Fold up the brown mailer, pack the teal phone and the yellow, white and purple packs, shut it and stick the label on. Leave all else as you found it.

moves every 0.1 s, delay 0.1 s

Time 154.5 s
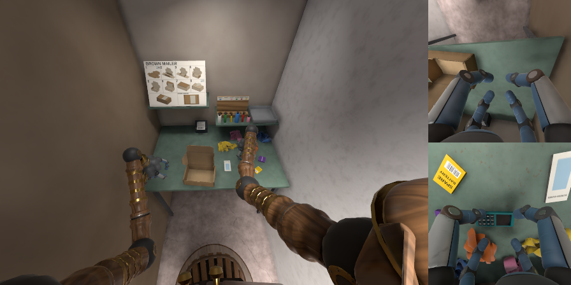C549 R563733424502599510440493579088t500446679i553500679m500554678r447500679e538656315 L414710370519595524428531438044t500532679i532500679m500469679r468500679e430678258 E492547

hold
hold
R500498499
hold
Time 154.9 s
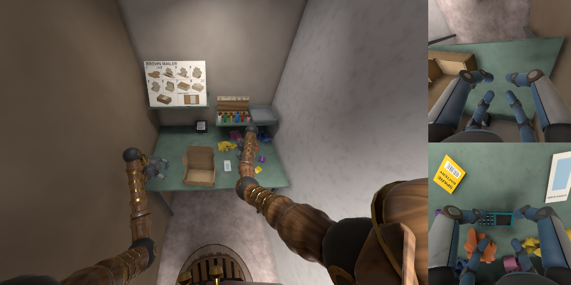C549 R563733424502599510440493579088t500446679i553500679m500554678r447500679e538657315 L414710370519595524428531438044t500532679i532500679m500469679r468500679e430678258 E492547

hold
hold
hold
R500512500496501501500t500504500i495500500m500496500r505500500
R501523501492501502500
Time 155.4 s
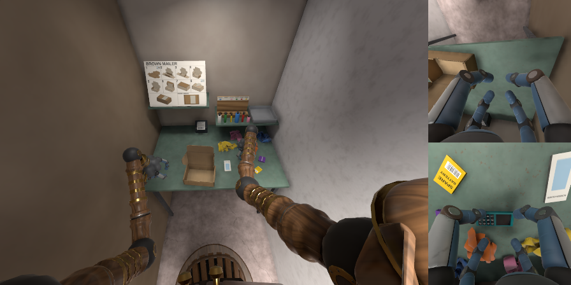C549 R563733424502599510440493579088t500446679i553500679m500554678r447500679e538657315 L414710370519595524428531438044t500532679i532500679m500469679r468500679e430678259 E492547

R501521501493500501500t500504500i495500500m500496500r505500500
R501514501496500500500t500504500i495500500m500496500r505500500
R500507499498500500500t500504500i495500500m500496500r505500500
R500501498t500504500i495500500m500496500r505500500
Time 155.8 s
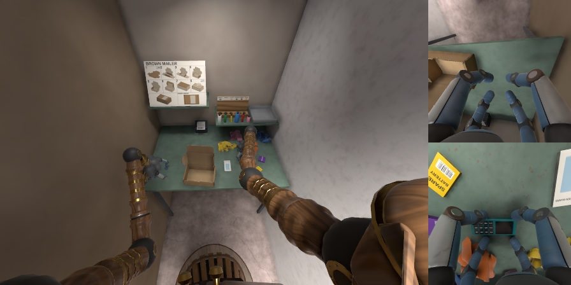C549 R563742424500600500440500580078t500452679i548500679m500549678r453500679e543650323 L414710370519595524428531438044t500532679i532500679m500469679r468500679e430678258 E492547

R500501497t500504500i495500500m500496500r505500500
Rt500504500i495500500m500496500r500499500
Rt500501500i498500499m501499500r503499499
Rt500503498i494500497m501495498r508499497
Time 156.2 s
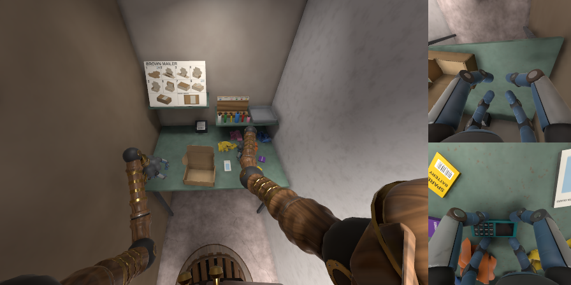C549 R563742425500600500440500580070t500456679i543500679m499546679r455500679e543649324 L414710370519595524428531438044t500532679i532500679m500469679r468500679e430678259 E492547

Rt500506498i490500497m501490497r513500496
Rt500507498i489501497m500489497r513500496
hold
Rt500506498m502492498r510497497
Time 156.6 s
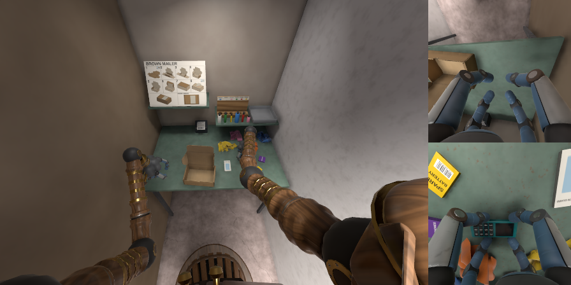C549 R563743425500600500440500580066t500457678i541499678m498543678r458502678e543649324 L414710370519595524428531438044t500532679i532500679m500469679r468500679e430678259 E492547

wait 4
R500498499
R500495498i490502497m504492497r510496497
R500492498502500500500
R500489498503500500500
R500485498505500499500e491506492
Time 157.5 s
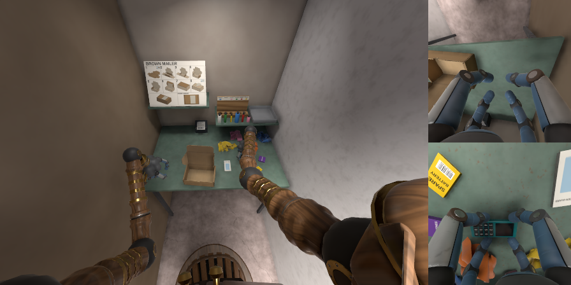C549 R563741424500600501440499580066t500457678i541499678m499543678r458502678e542651322 L414710370519595524428531438044t500532679i532500679m500469679r468500679e430678258 E492547

R500480498506500499500i490503497r510495497e488509487
R500474497508500499500
R500471497509500498500
R500480498506500499500
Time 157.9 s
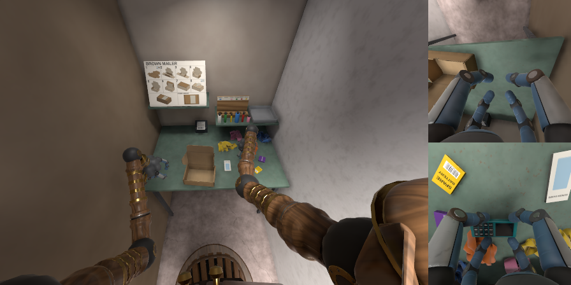C549 R563732424501599510440492580066t500457678i541499678m499543678r458501678e537656315 L414710370519595524428531438044t500532679i532500679m500469679r468500679e430678258 E492547

R500493499
R500500499500500500500i490504497m504493498r509494497
hold
R500495499501500500500
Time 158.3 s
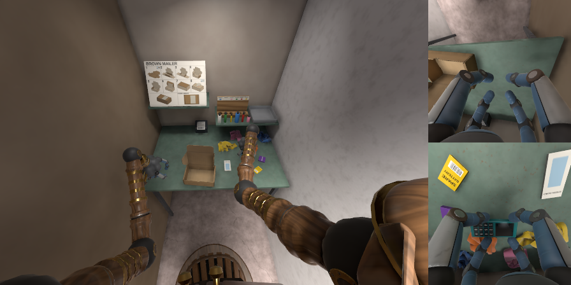C549 R563728424502599516440489579066t500457678i541499678m499543678r458501678e536659311 L414710370519595524428531438044t500532679i532500679m500469679r468500679e430678259 E492547

R499475495506500499500
R497459488510500498500
R491464472509500499500
R485480458505499500500
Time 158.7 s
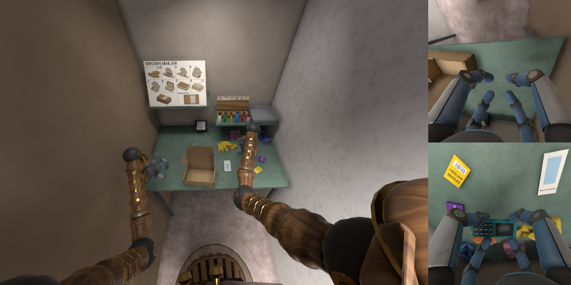C549 R562718422504597524440483578066t500457678i541499678m499543678r458501678e535663304 L414710370519595524428531438044t500532679i532500679m500469679r468500679e430678258 E492547

R482493451502499500500i490504496m505493497r509493497
R482499449
R482501447499499500500
R482501447
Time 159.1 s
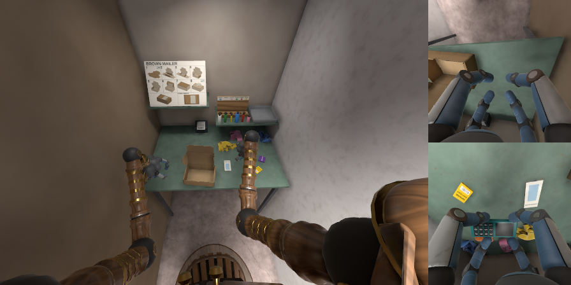C549 R555712403504595530439479577066t500457678i541499678m499543677r458501678e539675283 L414710370520595524428531438044t500532679i532500679m500469679r468500679e430678259 E492547

R482502448499499501500
R481502448
R480501448
R478501449498499501500
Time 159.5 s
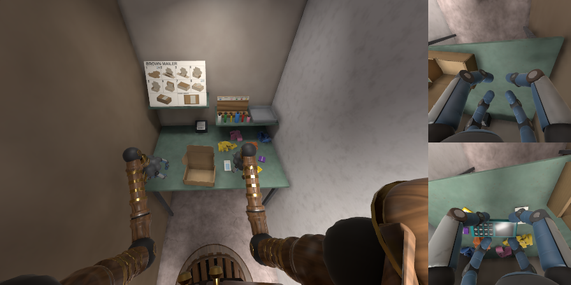C549 R546713380504595530438479576066t500457678i541499678m499543677r458501678e552681261 L414710370520595524428531438044t500532679i532500679m500469679r468500679e430678259 E492547

R470501455498498501500t500507497i490505497m506493498
R462502464
R453502478499499500500
R448501491499499500500
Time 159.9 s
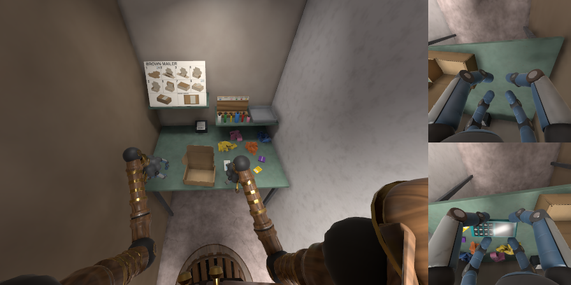C549 R532713362503595530437479575066t500457678i541499678m499543677r458501678e564682249 L414710370519595524428531438044t500532679i532500679m500469679r468500679e430678260 E492547

R445500500
R445500504499499500500
R446500505
R447500506500499501500
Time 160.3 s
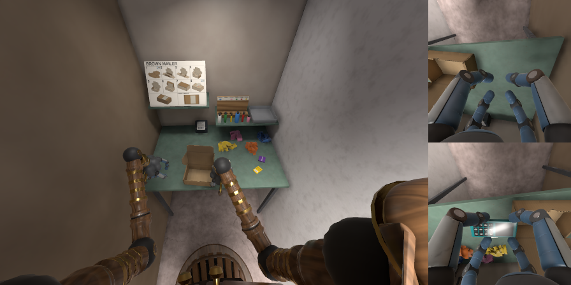C549 R509714361504596529436480574066t500457678i541499678m499543678r458501678e554682255 L414710370519595524428531438044t500532679i532500679m500469679r468500679e430678259 E492547

R449501509500498501500e462494516
R453504513499499501500e459491517 L501499499
R461510520497499501500
R473515529495500501500m507493498
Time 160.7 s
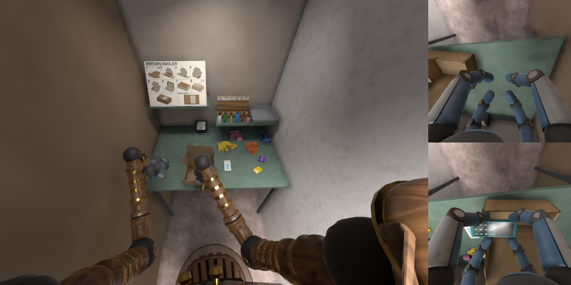C549 R486715365503596527435481574066t500457678i541499678m499543678r458501678e538680262 L414710370519595524428531438044t500532679i532500679m500469679r468500679e430678259 E492547

R481520531494500501500
R487523529493500501500
R494526519492500502500
R500529508491500502500
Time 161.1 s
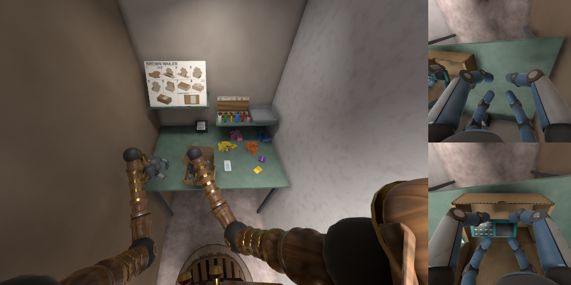C549 R476724378503598517435488575066t500457678i541499678m499543678r458501678e523673274 L415711370519595524428531438044t500532679i532500679m500469679r468500679e431678259 E492547

R503530502491500501500
R503527501491500501500
R502519501494500502500
R501512500497500501500
